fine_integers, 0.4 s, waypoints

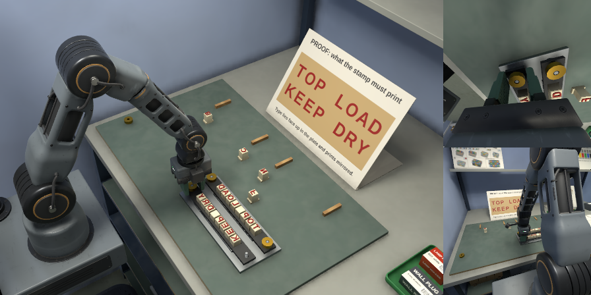R 417 -21 52, 0 1 -100, 99 -11 0, 34. Base. Camera -12 -851 1070, 39 62 -69, 84 -54 0
41745,-2103,5241,-23410,-20858,-132,3415,0,0,0

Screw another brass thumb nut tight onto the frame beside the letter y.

41758,-2077,5346,-20523,-23813,-159,1415,-2,-2,2
